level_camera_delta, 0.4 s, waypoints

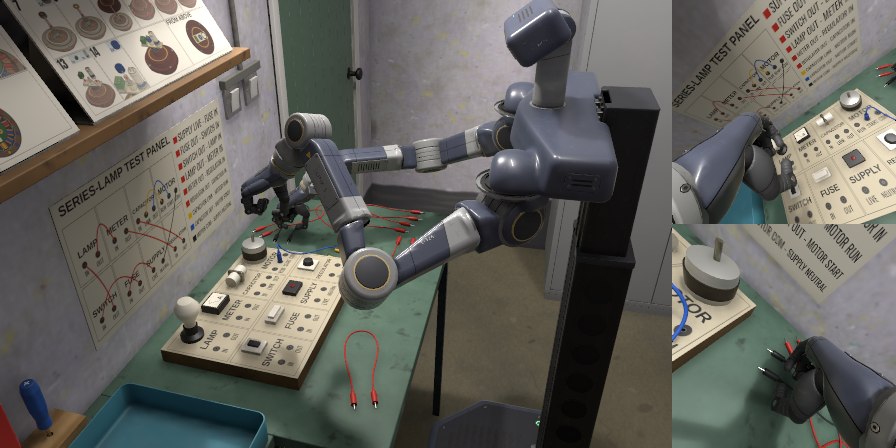R -168 846 1455, 0 100 0, -98 0 19, 10, tips 18 29 107, 17 65 108, 6 44 74, -10 40 66, -21 39 59. L -174 591 1071, 0 100 0, 95 0 -30, 10, tips 18 -30 106, 18 -65 107, 6 -43 75, -10 -40 66, -22 -39 60. Base. Camera 874, -2 50 87, 100 5 0

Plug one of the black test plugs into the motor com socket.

R500504501500500500500t500499500i500500500m500500500r500500500l500500500 L531514509500548500501t499501500i500501500m500500500r500500499l500500500 B500500500
